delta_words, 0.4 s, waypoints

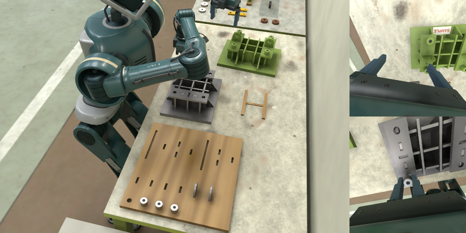R 43 904 1212, 1 100 0, -25 1 -97, 22. L 227 856 1466, 0 100 1, 81 1 -58, 110. Base. Camera 1875, 0 71 70, 100 0 0

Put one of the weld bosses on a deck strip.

R left 1 down 10 near 1 tipaway 0 close 22 L right 0 cw 1 B500500500
